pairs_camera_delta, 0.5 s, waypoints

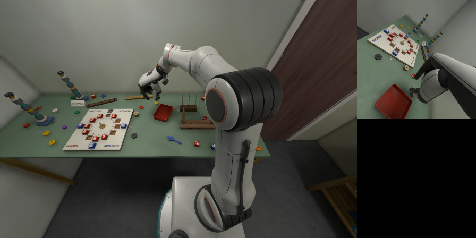R -162 -128 733, 0 57 82, -99 -11 7, 19, tips 21 38 177, 21 95 178, 9 61 106, -14 57 94, -30 56 84. Base. Head 0 50. Camera 1410, 0 -64 -77

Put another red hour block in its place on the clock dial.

position x=+194 y=-49 z=-18 rotation rx=+3.0 ry=+3.5 rz=+2.3 grip=+1 thumb thumb_x=+0 thumb_y=+0 thumb_z=+0 index index_x=+0 index_y=+0 index_z=+0 middle middle_x=+0 middle_y=+0 middle_z=+0 ring ring_x=+0 ring_y=+0 ring_z=+0 little little_x=+1 little_y=+0 little_z=-1 | base forward=+0 left=+0 turn_left=+0.0 | head pan=+0.1 tilt=+0.0
